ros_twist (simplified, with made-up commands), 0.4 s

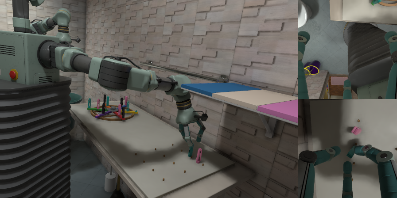R 148 -796 924, 10 -34 -93, -46 82 -35, 31, tips 0 -23 146, 21 12 146, -20 12 147. L 326 54 1166, 0 0 -100, 0 -100 0, 142, tips 0 82 147, 71 -41 147, -71 -41 147. Base. Camera -641 -867 1279, 91 33 -25, 36 -93 10

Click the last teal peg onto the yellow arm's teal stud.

right_twist: {linear: {x: -0.003, y: 0.000, z: -0.033}, angular: {x: 0.00, y: 0.00, z: -0.02}}
right_gripper: {position: 0.032}
right_thumb: {thumb_x: 0.000, thumb_y: 0.000, thumb_z: 0.000}
right_index: {index_x: 0.000, index_y: 0.000, index_z: 0.000}
right_middle: {middle_x: 0.000, middle_y: 0.000, middle_z: 0.000}
left_twist: {linear: {x: 0.000, y: 0.000, z: 0.000}, angular: {x: 0.00, y: 0.00, z: 0.00}}
left_gripper: {position: 0.142}
left_thumb: {thumb_x: 0.000, thumb_y: 0.000, thumb_z: 0.000}
left_index: {index_x: 0.000, index_y: 0.000, index_z: 0.000}
left_middle: {middle_x: 0.000, middle_y: 0.000, middle_z: 0.000}
cmd_vel: {linear: {x: 0.000, y: 0.000}, angular: {z: 0.000}}
